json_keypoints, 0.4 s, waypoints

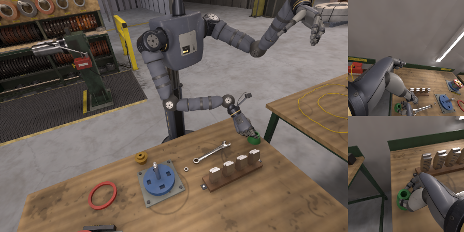R 605 14 50, 45 47 -76, 72 -69 -1, 16, tips 15 25 124, 15 68 125, 7 44 65, -10 41 57, -21 40 52. L 616 97 516, -4 -80 -59, -100 7 -2, 96, tips 15 12 123, 21 -106 124, 4 -106 125, -13 -107 122, -28 -104 102. Camera 886 -656 722, -65 42 -63, 61 79 -10
{"right": {"points": [551.6, -42.3, 141.3, 592.4, 27.0, 50.4, 618.6, 1.9, 50.2], "thumb": [15.0, 24.7, 124.3], "index": [14.5, 68.4, 125.2], "middle": [6.7, 43.6, 65.0], "ring": [-9.5, 40.6, 57.4], "little": [-21.4, 40.5, 52.5]}, "left": {"points": [620.8, 193.2, 587.0, 558.1, 100.6, 514.5, 673.8, 92.9, 517.0], "thumb": [15.0, 12.0, 123.1], "index": [21.1, -105.6, 124.2], "middle": [4.0, -106.2, 125.3], "ring": [-12.6, -106.9, 121.5], "little": [-28.1, -104.4, 102.2]}}

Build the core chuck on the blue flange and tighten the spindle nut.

{"right": {"points": [549.1, -58.1, 173.8, 595.3, 6.3, 83.0, 610.9, -8.7, 82.9], "thumb": [19.0, 58.6, 111.2], "index": [20.9, 35.6, 111.2], "middle": [6.6, 44.6, 63.0], "ring": [-10.5, 41.6, 56.4], "little": [-21.1, 40.6, 52.3]}, "left": {"points": [621.0, 192.8, 586.9, 558.2, 100.2, 514.4, 674.0, 92.6, 516.9]}}
